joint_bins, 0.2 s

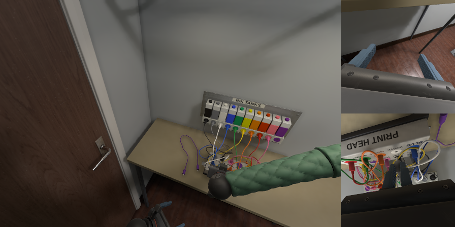R joints 71 46 -122 127 1 -94 -55, 593 -231 949, 76 -29 -58, 36 93 0, 12. L joints -23 22 -29 119 -140 34 -39, 417 -6 813, 48 -72 -50, -83 -56 0, 100. Torso joints 905. Base. Camera 143 2 1673, 76 3 -65, 4 -100 0

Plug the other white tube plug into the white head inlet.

128 128 129 122 128 134 128 0 128 128 128 128 128 128 128 232 128 128 128 128
